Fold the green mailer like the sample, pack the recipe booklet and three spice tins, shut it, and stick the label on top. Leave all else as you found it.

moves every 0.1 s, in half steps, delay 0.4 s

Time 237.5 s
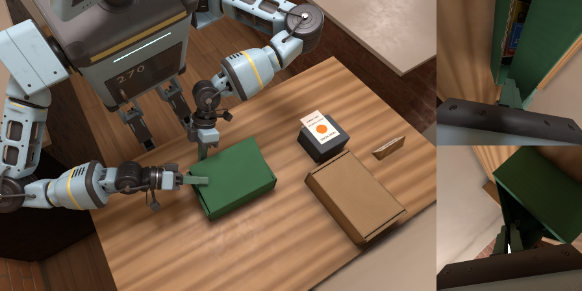C561 R485687323596528505473585544011e355668312 L481690334489581442542451424000e553626401

R495524510501500501500 L495506510
hold
R497510506 L503498497
hold
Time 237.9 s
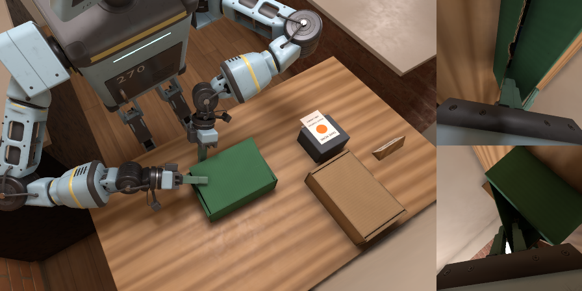C561 R484690325596526505474586544014e354671314 L480694338488582444543454423000e553629401

hold
L503490500506500503500
L501478504513502505500
L501466507519502509500
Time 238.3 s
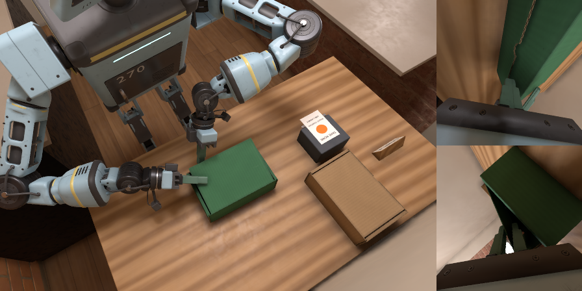C561 R484691325596526505475586544014e354672315 L479694338487583445543455422000e553629401

L501456510524502514500
L518444505522502512500
L541440494518502508500e512448527
L562466481517500503500
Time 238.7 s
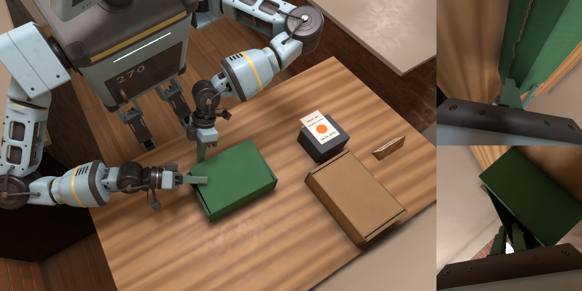C561 R484692325596526505474586544014e354672315 L479690339483587453544464418000e553624402

L572498471514498500500
L569522471514498498500
L556526475511500498500
L532530487506500497500
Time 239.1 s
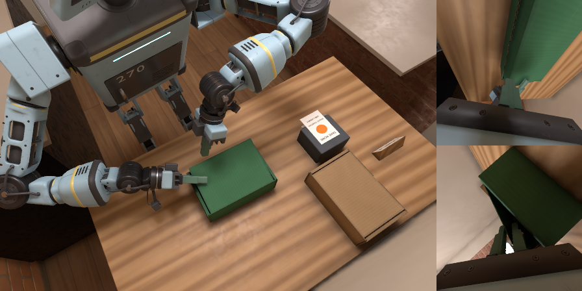C561 R483692326596526505474586544014e354671315 L489680338477592468546481413000e556615407

R500502500500500503506 L511528500
L500518506
hold
R500500500
